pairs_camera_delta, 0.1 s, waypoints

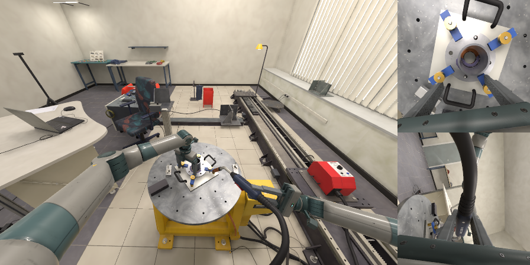R 224 247 554, -97 -22 5, 20 -94 -28, 34. L -74 239 849, 1 81 58, 83 32 -45, 111. Base. Head 0 35. Camera 750, 0 -81 -58

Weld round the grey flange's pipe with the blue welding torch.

R: position x=+0 y=-2 z=-1 rotation rx=-1.1 ry=-1.1 rz=+1.0 grip=-10 | L: position x=-7 y=-11 z=+13 rotation rx=+0.6 ry=+17.2 rz=+12.5 grip=+1 | base forward=+0 left=+0 turn_left=+0.0 | head pan=+0.2 tilt=+0.0
